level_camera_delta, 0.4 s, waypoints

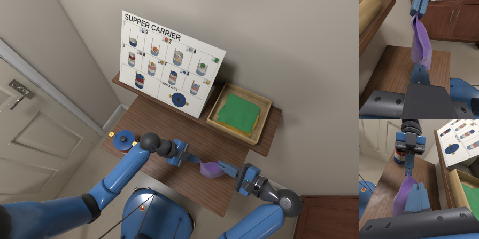R 175 671 104, -67 49 56, 26 -55 79, 2. L 78 741 138, 77 62 -15, -38 25 -89, 2. Base. Camera 1037, 2 92 40, 100 -2 0

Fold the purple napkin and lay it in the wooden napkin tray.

R495501498499496499501 L507517494476514492501 B500500500
